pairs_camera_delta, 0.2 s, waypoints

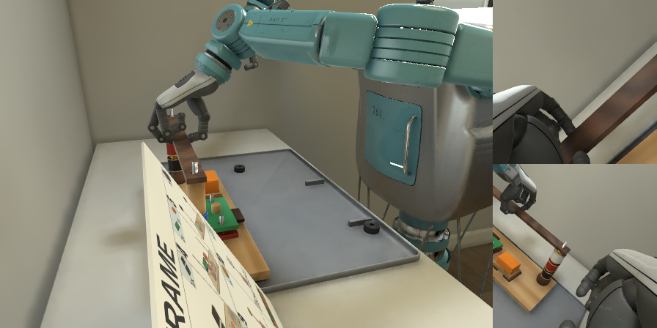R -20 -232 908, 9 98 20, -91 16 -39, 20, tips 17 22 107, 17 72 107, 6 44 74. L -121 -34 655, -1 94 35, 96 -9 27, 13, tips 18 -27 107, 18 -65 108, 6 -45 63. Base. Camera 384, -1 -93 -37

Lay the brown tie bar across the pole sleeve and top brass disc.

R: position x=+1 y=+0 z=+0 thumb thumb_x=+0 thumb_y=-1 thumb_z=+0 index index_x=+0 index_y=+0 index_z=+0 middle middle_x=+0 middle_y=+0 middle_z=-1 | L: position x=+0 y=+1 z=+0 grip=-13 thumb thumb_x=+0 thumb_y=+0 thumb_z=+1 index index_x=+0 index_y=+1 index_z=+0 middle middle_x=+0 middle_y=+0 middle_z=+0 | base forward=+0 left=+0 turn_left=+0.0
